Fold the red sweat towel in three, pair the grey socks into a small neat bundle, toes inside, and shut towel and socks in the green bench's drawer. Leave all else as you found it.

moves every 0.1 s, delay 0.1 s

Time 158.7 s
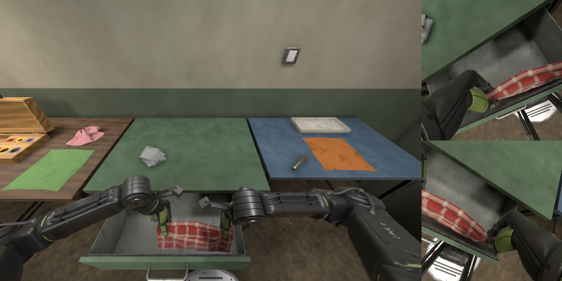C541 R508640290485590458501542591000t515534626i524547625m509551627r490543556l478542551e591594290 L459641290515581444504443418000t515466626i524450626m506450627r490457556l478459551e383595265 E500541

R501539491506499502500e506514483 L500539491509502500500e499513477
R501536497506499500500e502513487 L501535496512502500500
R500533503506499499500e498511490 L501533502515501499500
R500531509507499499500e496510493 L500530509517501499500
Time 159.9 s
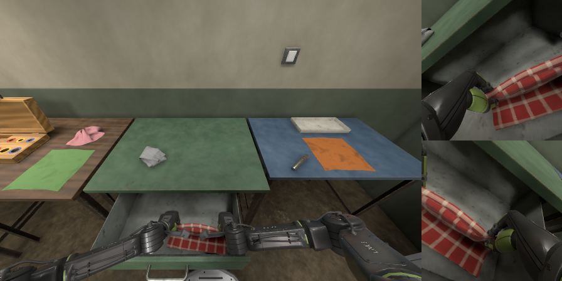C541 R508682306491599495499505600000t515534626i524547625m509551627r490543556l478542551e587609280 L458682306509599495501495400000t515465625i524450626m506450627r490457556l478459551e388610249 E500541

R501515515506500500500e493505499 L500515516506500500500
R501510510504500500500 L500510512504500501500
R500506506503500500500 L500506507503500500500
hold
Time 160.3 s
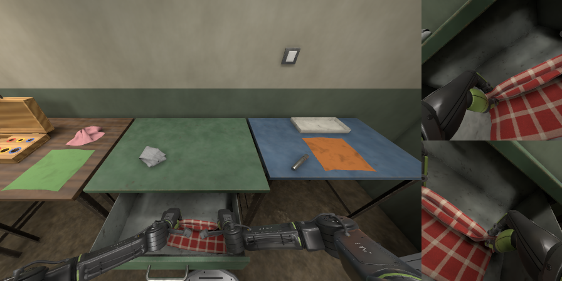C541 R508688313491600503499497600000t515534626i524547625m509551627r490543556l478542551e584611279 L458689312509600502501502400000t515465625i524450626m506450627r490457556l478459551e392613249 E500541

R500500500
hold
hold
hold
L501499500
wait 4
Rt502520493i498496498m497492495r500500501l500500501 Lt502482494i498507497m499508495
Rt501509497i500505501m498501498r501498503 Lt501492497i500495501m500498497r500501502l500501501
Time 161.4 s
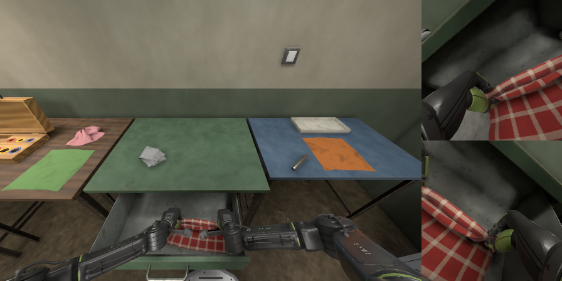C541 R508688313491600503499496600000t515534626i524547625m509551627r490543556l478542551e583611279 L458689313509600503501503400000t515465625i524450626m506450627r490457556l478459551e392614249 E500541

Rt501497498i501514502m499512499r500499505l501498504 Lt500503499i500489501m500487499r500502507l501502505
Rt501493499i501516501m499515499r500499505l501497507 L501499499t500507499i500488500m500485499r500502506l501502508
Rt501490499i500517499m499514499r500499504l501498506 Lt500510500i499485499m500486500
Rt500494500i500509499m499506500r500500502 Lt500506500i499490499m500494500r500500502
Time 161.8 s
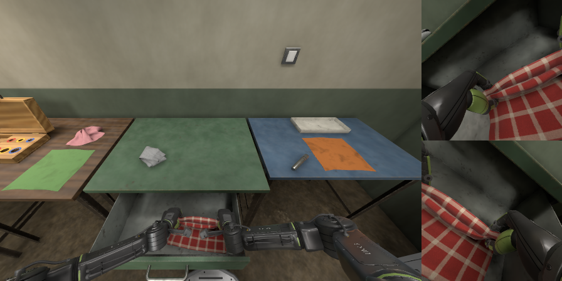C541 R508688313491600503499496600011t515533624i524558626m507561625r490541561l478540555e583611279 L458689313509600503501503400012t515467624i524443626m506439626r490459562l479461556e393614249 E500541

Rt500498500m500501500r500500502l500500502 Li500495500r500500502
Rr500500502 Lm500501500r500500502l500500501
Rr500499503 Lr500500502
Rr500500502 Lr500500502
Rr500500501
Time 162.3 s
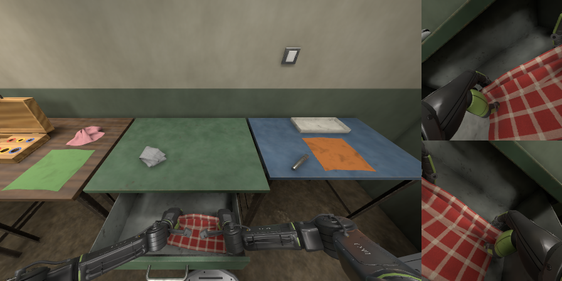C541 R508688313491600503499496600025t515527624i524567625m506566625r490540565l478539559e583611279 L458689313509600503501503400025t515473624i524433626m506434625r490460565l478461560e393614249 E500541

hold
R501499501501500500500 L500499501
R501499503502500500500 L500498504502500501500
R500498506504500500500 L501497509504499501500
R500496509505500500500 L501496513506499500500
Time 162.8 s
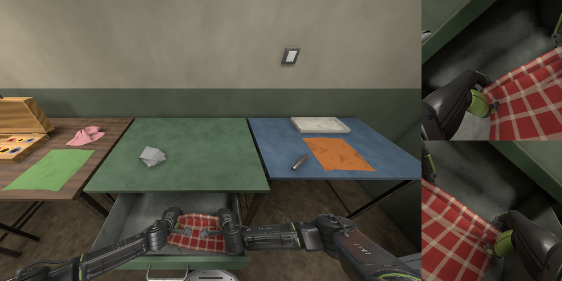C541 R508688314491599505499495600025t515527624i524567625m506566625r490540566l478539559e583611279 L458689314508600505501505400025t515473624i524433626m506434625r490460566l479461560e393614249 E500541

R500492510506500500500 L501492513506500500500
R501486508505500500500 L500486510505500500500
R501477502 L500477503
R500468494499500500500e509489506 L500469493499500500500
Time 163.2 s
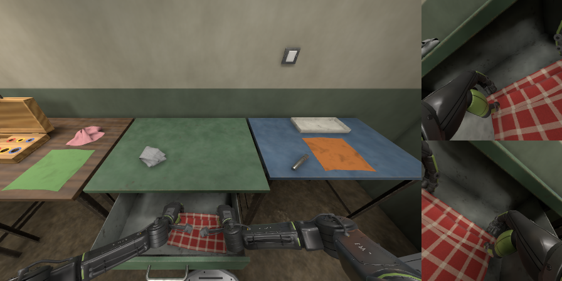C541 R508684318491599512499488599025t515527624i524567625m506566625r490540566l478539559e584611279 L458685319508599513501513401025t515473624i524433626m506434625r490460566l479461560e394615249 E500541

R500462488497500500500e511487508 L500462485496500500500
R501459484495500501500e511487507 L500459480494500500500
R503456486495500501500e512486506 L499456482491500500500
R503451491496500502500e512483508 L497451489488500500500
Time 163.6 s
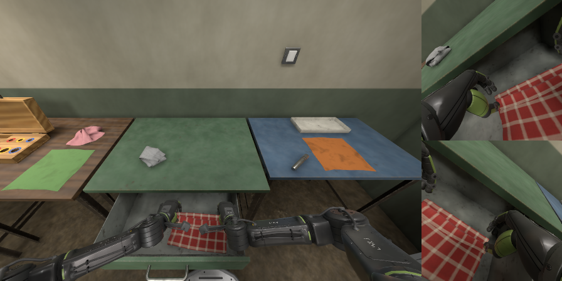C541 R508667313490599507499493600025t515527624i524567625m506566625r490540566l478539559e588606282 L458669313509599506502506400025t515473624i524433626m506434625r490460566l479461560e388609250 E500541

R505449497497500502500e512480509 L496449498486500499500
R506449500497500503500e513479509 L495448504484500498500
R508454503498500503500e514479507 L492452512487502499500
R511464504498500503500e516480503 L487460521492504500500
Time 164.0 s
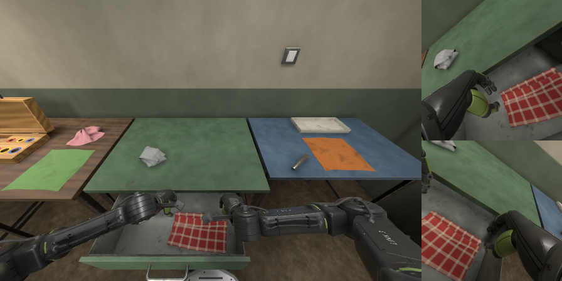C541 R510646312486599503500497600025t515527624i524567625m506566625r490540566l478539559e593598285 L456647312511598486501486401025t515473624i524433626m506434625r490460566l479461560e383601257 E500541

R513474504498500503500 L483468532497507500500
R514483505497500504500 L480476540501509501500
R515487506497500504500 L477481544504510501500
R517489507498500504500 L477482546505511501500
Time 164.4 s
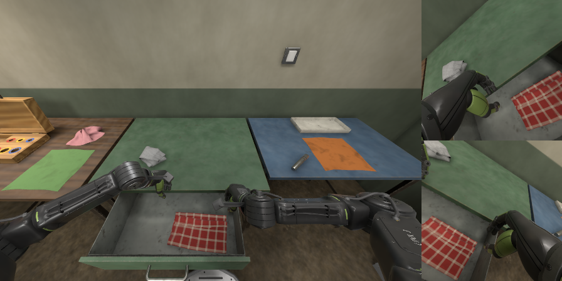C541 R515636314482598499500500600025t515527624i524567625m506566625r490540566l478539559e601590285 L448635327508598482490483402025t515473624i524433626m506434625r490460566l479461560e380592265 E500541

R517489507498500504500 L476482546505511501500
R517489506498500504500 L477482546505511501500
R516490506498500504500 L477483545506510501500e504489515
R516490506498500503500 L477482544506510501500
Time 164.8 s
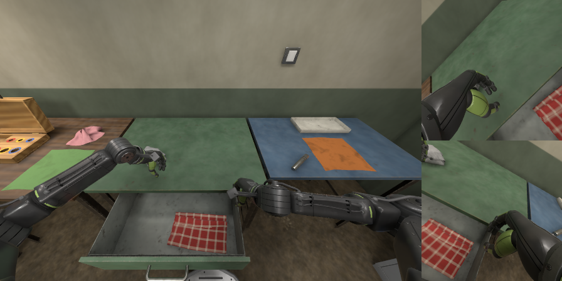C541 R522632317476597496499504600025t515527624i524567625m506566625r490540566l478539559e609584280 L438629347504599488474489404025t515473624i524433626m506434625r490460566l479461560e380587270 E500541

R517489506497500503500 L475482545506511502500
R516489506497500504500 L476483545505511502500
R516490506498501504500 L477483544505510501500
R516490506498501503500 L478483541505510501500
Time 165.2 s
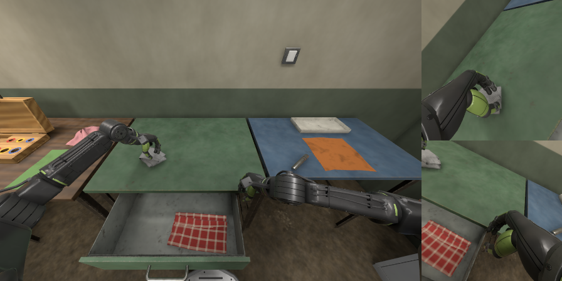C541 R529628320471595492499508600025t515527624i524567625m506566625r490540566l478539559e616578274 L427622367501600494460495409025t515473624i524433626m506434625r490460566l479461560e384583278 E500541

R513491505498500503500 L481486534505508502500
R509493503 L487490524504506501500
R505496501 L493494512
L497496504501501501500
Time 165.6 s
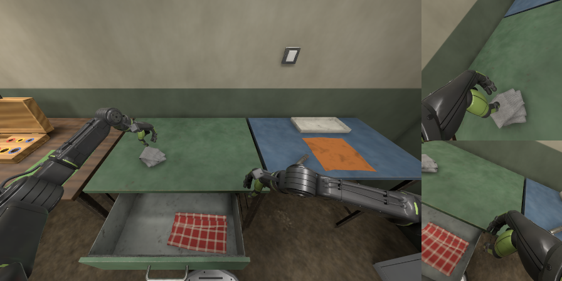C541 R533625322468594490499510600025t515527624i524567625m506566625r490540566l478539559e620574270 L420617380500600500450500413025t515473624i524433626m506434625r490460566l479461560e391579287 E500541

hold
hold
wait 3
Lt500504501i500494501m500498500r500501501
Lt500515502i499482502m500488502r500502512l501501504
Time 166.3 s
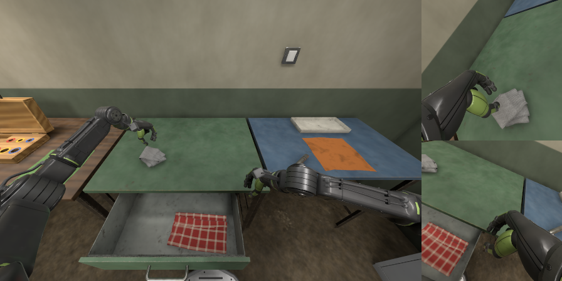C541 R534625322468594491499510600025t515527624i524567625m506566625r490540566l478539559e620574269 L419617381499600500450500414025t515473624i524433626m506434625r490460566l479461560e391579288 E500541

Lt500529501i498471501m499475502r498492537l501500525
Lt500532498i497472498m498469501r497460553l497476545
Lt500524496i498481496r496435539l492442538
L500499499i499490497m499484497r499444515l492438515
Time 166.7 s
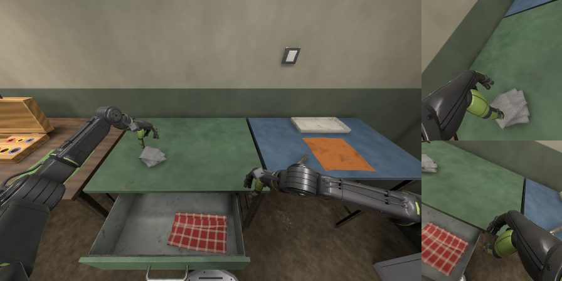C541 R534625322468594491499510600025t515527624i524567625m506566625r490540566l478539559e620574269 L419617381499600500450500414078t515500626i522405627m505410628r488451606l479459588e391579288 E500541

Li500495499r501472500l496463498
Lr501490498l500487495
Ll501495497
Lr500498500
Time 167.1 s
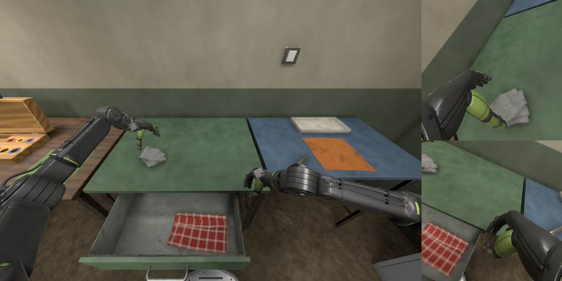C541 R534625322468594491499510600025t515527624i524567625m506566625r490540566l478539559e620574269 L419617381499600500450500414096t515512623i521394624m504394625r488395622l471399604e391579288 E500541

hold
hold
hold
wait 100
L500505498
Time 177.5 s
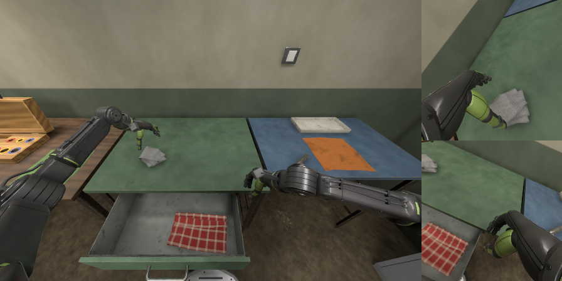C541 R534625322468594491499510600025t515527624i524567625m506566625r490540566l478539559e620574269 L419617381499600500450500414096t515512623i521394624m504394625r488393622l472397603e391579288 E500541

L499513498500501499500
L499524497
L499531498500502500500
L499535497
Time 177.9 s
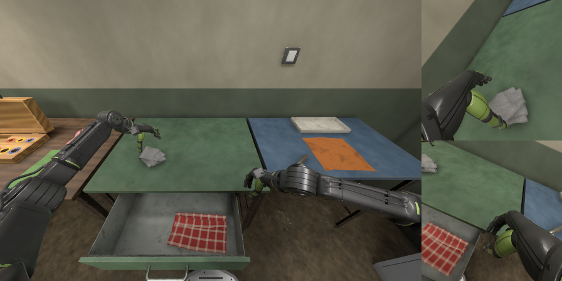C541 R534625322468594491499510600025t515527624i524567625m506566625r490540566l478539559e620574270 L419623380500600500449500414096t515512623i521394624m504394625r488393622l472397603e392581287 E500541

L499533498
L499529499
L500525499
L501518499
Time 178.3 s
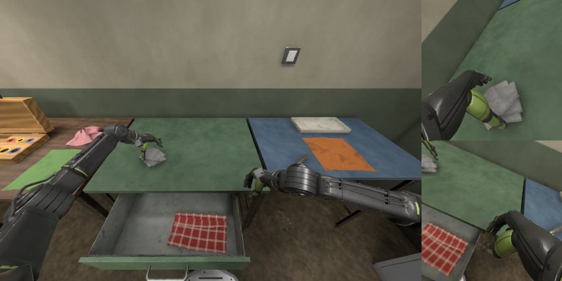C541 R534625322468594491499510600025t515527624i524567625m506566625r490540566l478539559e620574269 L419637380500600500448500415096t515512623i521394624m504394625r488393622l473397603e394587286 E500541

L500511499
L500504499
hold
hold
